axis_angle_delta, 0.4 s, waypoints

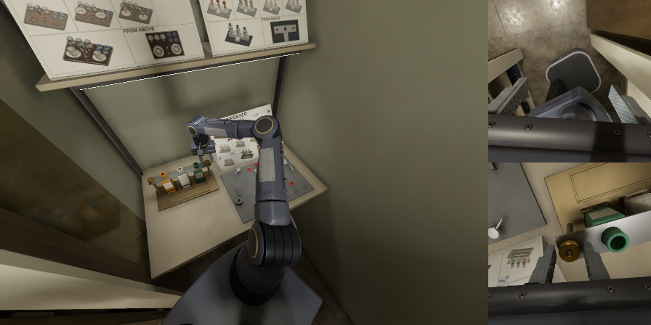R 571 -329 142, 0 0 -100, 55 84 0, 37. L 169 385 390, 0 0 -100, 82 -57 0, 110. Base. Head -45 48. Camera 27 -56 779, 47 -47 -75, -71 -70 0

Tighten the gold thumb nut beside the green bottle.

right position: 0.1 0.0 0.0; rotation: -0.06 0.08 1.00 2.1; gripper: 0.0
left position: 0.0 0.0 0.0
base: 0.0 0.0 0.0
